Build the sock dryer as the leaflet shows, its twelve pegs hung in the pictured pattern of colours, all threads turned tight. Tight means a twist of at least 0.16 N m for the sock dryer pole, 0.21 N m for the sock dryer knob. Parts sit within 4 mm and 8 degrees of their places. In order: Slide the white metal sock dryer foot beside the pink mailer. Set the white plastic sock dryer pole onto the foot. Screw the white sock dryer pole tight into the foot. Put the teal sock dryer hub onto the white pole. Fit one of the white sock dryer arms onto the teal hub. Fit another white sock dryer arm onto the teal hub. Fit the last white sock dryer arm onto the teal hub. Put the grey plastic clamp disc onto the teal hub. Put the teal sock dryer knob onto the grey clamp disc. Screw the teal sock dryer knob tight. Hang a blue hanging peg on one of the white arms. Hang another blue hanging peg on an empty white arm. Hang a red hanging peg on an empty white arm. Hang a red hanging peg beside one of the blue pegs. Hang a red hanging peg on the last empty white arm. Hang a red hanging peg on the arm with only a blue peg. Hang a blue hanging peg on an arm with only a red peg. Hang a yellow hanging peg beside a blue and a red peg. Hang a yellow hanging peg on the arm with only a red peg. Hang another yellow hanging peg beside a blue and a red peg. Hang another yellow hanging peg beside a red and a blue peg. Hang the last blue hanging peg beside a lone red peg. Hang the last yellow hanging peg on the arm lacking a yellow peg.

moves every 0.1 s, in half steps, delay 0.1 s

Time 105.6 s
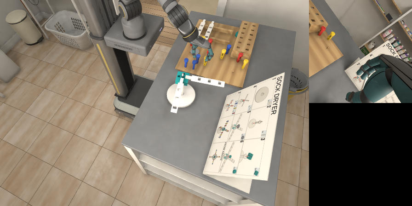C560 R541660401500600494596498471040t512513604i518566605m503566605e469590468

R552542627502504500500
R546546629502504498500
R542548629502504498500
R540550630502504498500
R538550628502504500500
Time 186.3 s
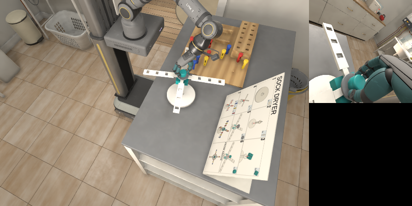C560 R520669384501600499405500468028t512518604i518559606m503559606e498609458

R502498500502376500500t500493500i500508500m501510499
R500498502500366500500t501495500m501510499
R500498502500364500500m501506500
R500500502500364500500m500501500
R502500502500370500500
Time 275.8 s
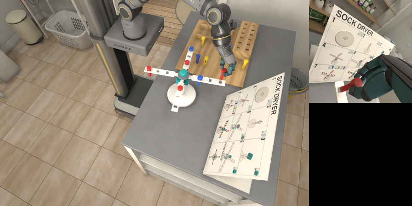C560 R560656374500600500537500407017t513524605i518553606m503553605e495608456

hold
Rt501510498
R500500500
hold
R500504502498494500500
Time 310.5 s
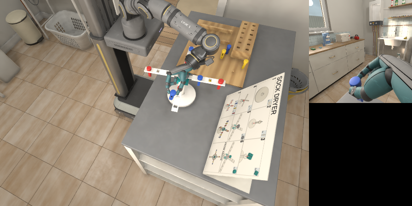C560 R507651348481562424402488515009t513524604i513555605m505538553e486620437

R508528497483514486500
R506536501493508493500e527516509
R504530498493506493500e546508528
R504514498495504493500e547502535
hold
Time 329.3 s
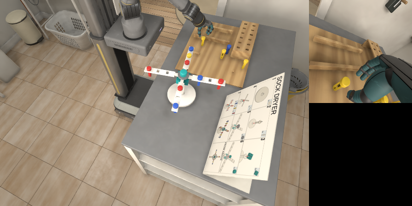C560 R557690470500600503592499539034t513516604i517563606m503563605e472595457

R502506504498498500500
hold
R500500498
hold
R502508498
R502522498
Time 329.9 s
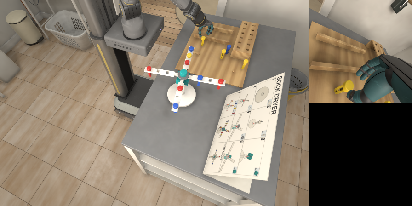C560 R558692472500600500591500541034t513516604i517563606m503563605e475595458

R502536498t500505500i500494500m500494500
R500542498t500510500i500489500m500489500
R500536500t500504500i500497500m500499500
Rt500500501i500498500m500499500
Rt500499500i500498500m500499500
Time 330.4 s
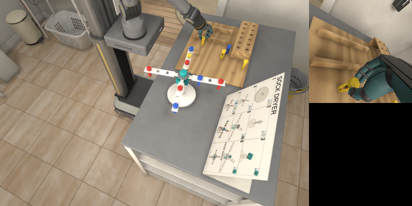C560 R558699472500600500591500541020t513523604i517556606m503556605e478599454

Rt500504499i500494499m500496499
Rt501509498i500492498m500495499
Rt500501500i500498500m500499500
R500496498t501504499i500496499
R497474494t501508498i500494498m500499499
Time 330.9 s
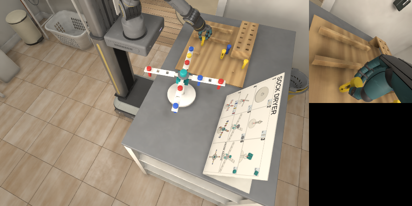C560 R558700472500600500591500541018t513523604i518554606m503553605e478599453

R487450485500502500500t501511497i500492497m500498499
R466432459500504500500
R444428432500508502500m500498500
R428428413500508502500i499492498
R420430406500508502500
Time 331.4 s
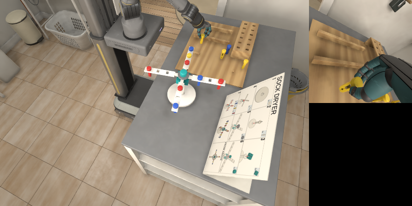C560 R554691467500600500592500539017t512524604i518554605m503553604e470594457

R418432406500508500500
R420434408502508500500
R420434410502508502500e449488549
R420432408502508502500e439498524
R419430404500508502500e431504506
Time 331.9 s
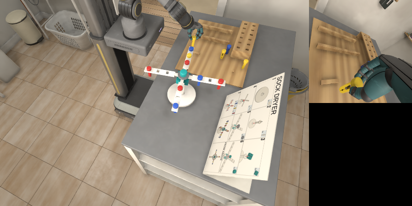C560 R538676448500600500594500534016t512524604i517553605m503553605e456589469

R417428402500510500500e436506502
R417430402500510500500e447506503
R415432400500510502500e462508502
R413438397500510502500e474506498
R411446395500510502500e481508488
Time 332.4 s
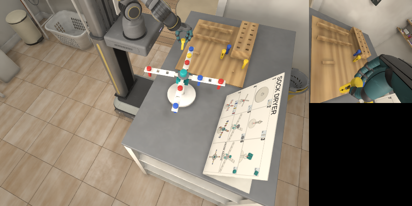C560 R521662429500600500596500527016t512524604i517553605m503553605e444590470

R410458393500510502500e484510476
R408470391500510500500e479516464
R408484391500510502500e472524451
R410494393500510502500e469530445
R426508413500508502500
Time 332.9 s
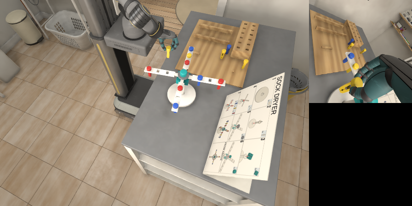C560 R502654407500600500598500521016t512524604i517553605m503553605e439592465

R448522437t502509498m500497499
R471522465
hold
R499506494t502506499i500494499m501499499
hold
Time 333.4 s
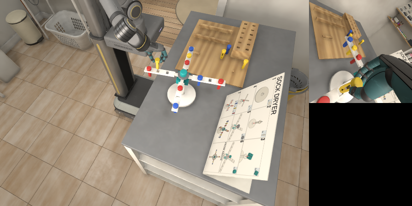C560 R491656394500600500598500517016t513524604i517553605m503552605e434597457

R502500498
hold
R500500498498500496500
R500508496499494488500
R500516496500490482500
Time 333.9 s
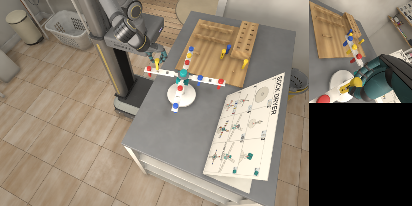C560 R491657394500600500599500517017t514523605i518553606m504552604e434598457

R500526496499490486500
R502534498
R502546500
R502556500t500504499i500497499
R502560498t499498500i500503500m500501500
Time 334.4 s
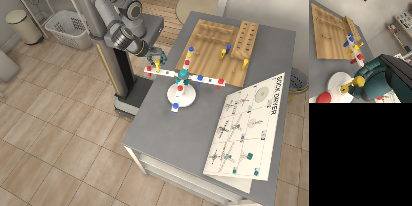C560 R492662394508600499597493522012t514526604i518550605m504552604e430601454

R502554500t499492501i500510501m500504501
R502534500t499490501i500512501m500508501
R500516500500500500500t499493500i500508500
Rm500505501
Rt500496500
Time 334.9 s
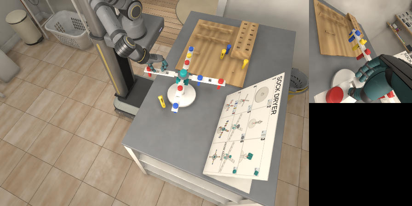C560 R492671393508600499597492522025t513521604i518560606m504558605e429603451

Rt500496501
Rt500496501
Rt500495501
hold
hold
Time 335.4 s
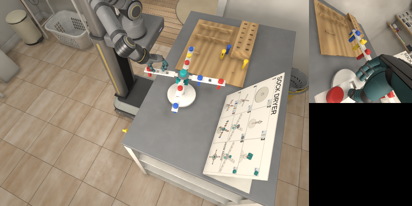C560 R492671394508600499597492522028t513519604i518561605m504560606e429603451

Rt500496501
Rt500496501
hold
Rt500496501
hold
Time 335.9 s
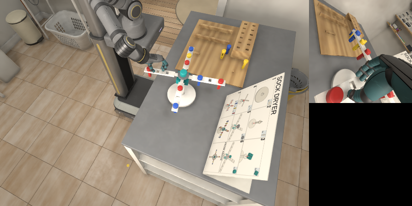C560 R492671394508600499597493522030t513518605i518561605m504560606e429603451

hold
hold
hold
Rt500497500
hold
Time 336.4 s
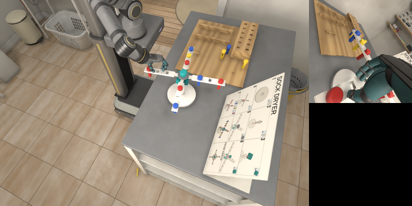C560 R492671394508600499597493522030t513518605i518561605m504560606e429603451

R502494500t500495500i500502500m499502500
R502468500t500494500
R508434501
R524400502t500499500
R549390509500502500500t500502500
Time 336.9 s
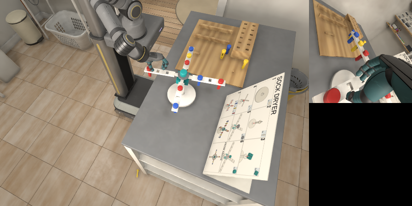C560 R492667393508600499597493522036t512513605i518562605m503562606e430602452

R583406516t500503500
R612436523502504502500
R632468529502504502500
R639494533502506502500
R639514543500506502500
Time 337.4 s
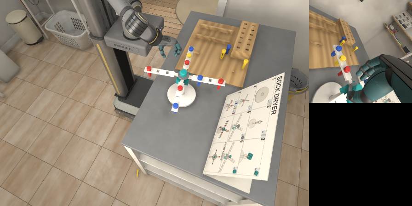C560 R508650397507600500598494520034t513515605i518563605m503562606e439597454

R634528551500506502500
R629542560500506502500
R620552566500506502500
R612562571500506502500
R605570574
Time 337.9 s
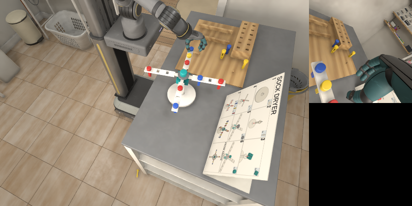C560 R535656408504600500599496516034t513515605i518563605m503562606e450597451

R601574578500506502500
R599576578
R599576580500506502500
R599576580500506502500
R599576580500506502500
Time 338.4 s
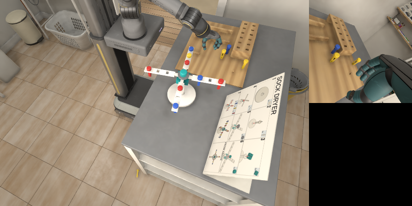C560 R556670423502600500599498513034t513515605i518563605m503562606e463598449

R599576580498506502500
R597576579498506502500
R590572573498504502500
R571566559498504502500
R549554539
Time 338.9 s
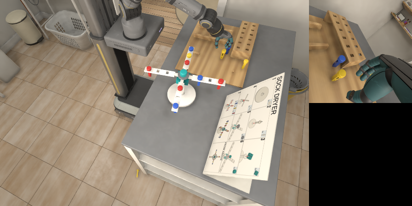C560 R576685440500600500600500509034t513515605i518563605m503562606e482604450

R524534520
R509516507
R502504500500500500500
hold
hold
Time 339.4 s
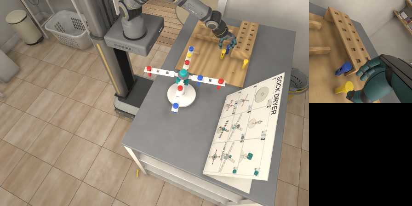C560 R583692445500600500600500507034t513515605i518563605m503562606e490607451

R498516498
R498530498t500503500i500498500m500496500
R498542498t500509500i500492500m500494500
R500540498t500511500i500490500
R500528498t500505500i500495500m500494500
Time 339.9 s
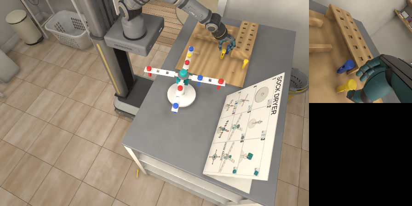C560 R583696445499600500600501508029t513518605i518560605m503559606e491609450

Rt500504500i500496500m500495500
Rt500503499i500498499m500499499
Rt501507498i500496499m501499499
hold
Rt501507498i500495499m500497499
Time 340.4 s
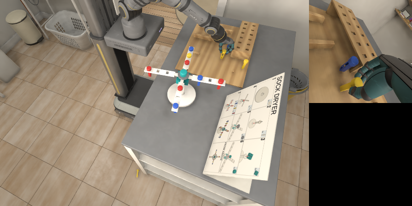C560 R583700445499600500600501508018t513524605i518555605m503555605e492610449

R498488498500502500500
R495464493500504500500
R486440475500512500500
R475424447500524500500
R463418424500534500500
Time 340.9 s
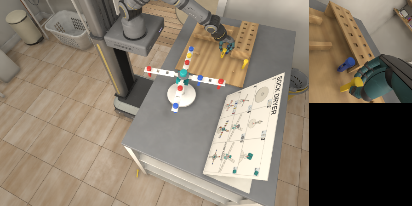C560 R582695443499600500600501505017t513525604i518554605m503554605e490608451

R456416409500542500500
R453416405500544500500
R451416401500546500500
R451416401500546500500
R451416403500546500500
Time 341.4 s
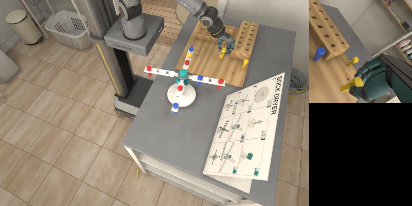C560 R574679426500600500597500478017t513525604i518554605m503554605e482599456

R451418403500546500500
R451420401500546500500
R451426401500548502500
R451434401500548502500
R451446401500548502500t501507498i499494498
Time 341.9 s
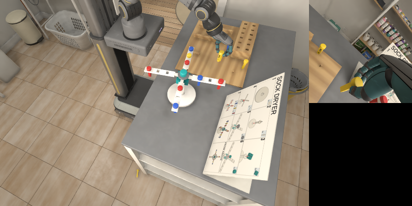C560 R563662406500600501585500447017t513525604i518554605m503554605e477595460

R451460399500546500500
R451474399500546500500
R451486399500546500500
R456500413498542502500
R466514433498532502500
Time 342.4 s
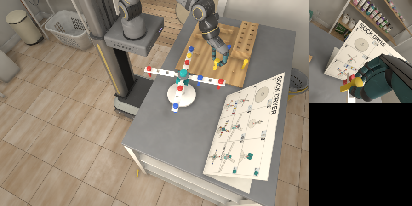C560 R553654385500600501562501422017t513524604i518554605m503554605e479598457

R480520458498520500500
R490516479
hold
hold
hold
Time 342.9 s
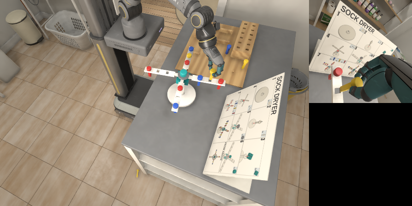C560 R549656376500600501550501413017t513524604i518554605m503554605e481600454

R502506504496500502500e496496502
R503514508494502501500
R503522510494502501500
R503530506
R502542502
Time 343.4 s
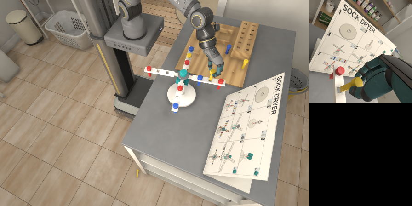C560 R549659377499600498549499413017t513524604i518554605m503554605e481599455

R502554500t500505499i500496499m500499500
R500560500t500502500i500499500
R500560500t500499500i500501500m500501500
R498542500t500499500i500501500m500501500
R500522500t500498500i500502500m500502500
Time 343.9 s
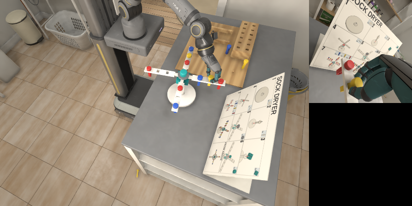C560 R549670377499600498549499413019t512523605i518555605m503554605e483601454

Rt500498500i500503500m500503500
Rt500496500i500504500m500504500
Rt500496500
Rt501496500
Rt501497500m500501500
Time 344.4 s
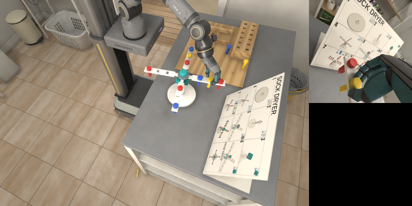C560 R549671377499600498549498413027t512519604i518559605m503559605e483601454

hold
R500496500i500502500m500503500
R502472500t500499500i500503500m500503500
R508446505i500503500
R532424525500494500500
R560422548500488500500t500499500m501501500
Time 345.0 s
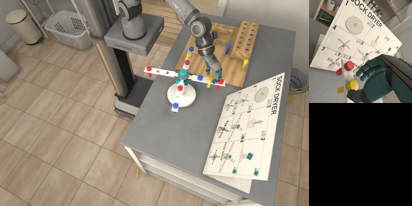C560 R550667378499600498549498413032t513517604i518562605m503562605e483600455

R588442569502480500500
R603468580502478500500
R610500587502476500500
R610524587502476500500
R608544587502476500500
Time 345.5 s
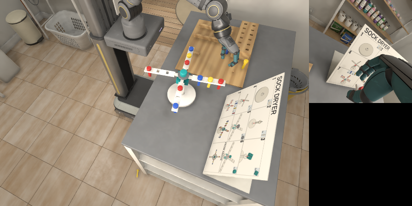C560 R568658392499600498561499421034t513516604i518563605m504563605e487601458

R607556584502478500500
R605564582502478498500
R603566582502478498500
R601568580500478498500
R599570580500478498500
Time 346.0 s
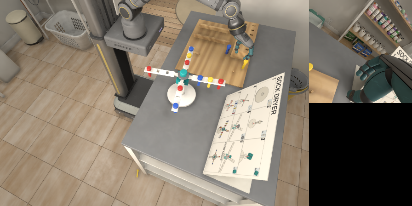C560 R590670410499600500573501431034t513516604i518563605m504563605e498609459

R592578573500480498500
R580588564502482498500
R556590543
R534582525
R515556511500496500500
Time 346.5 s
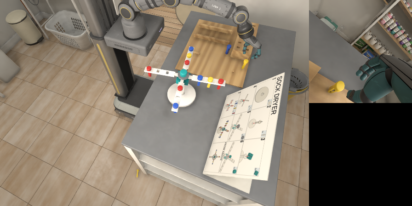C560 R607687423499600500581501441034t513516604i518563605m504563605e511624461

hold
R500508500
R498500498500500498500
hold
hold
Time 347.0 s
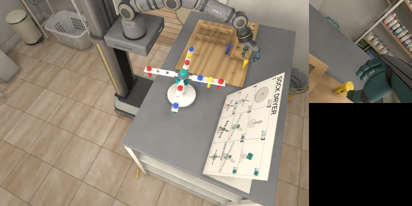C560 R608693424499600500581501442034t513516604i518563605m504563605e513628461

hold
R498514500
R498530498t500503500i500497500m500497500
R496542498t500508500i500492500m500492500
R498542498t500502500i500498500m500499500
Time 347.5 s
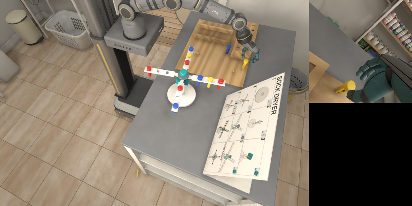C560 R608695424500600500581500442031t513517604i518561605m504561605e513629461

R498528500t500506499i500497499m500498499
Rt500503500i500496500m500496500
Ri500496500
Rt500503500
Rt500501500i499500500m500501500
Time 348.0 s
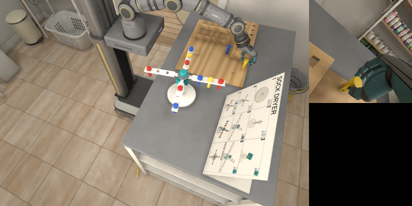C560 R608700424500600500581500442020t513523604i518556605m504555605e514631461

Rt500505498i499497499m500500499
Rt500506498
Rt500507498i500495498m500498499
R498500498
Rt501506499i500494499m500498500
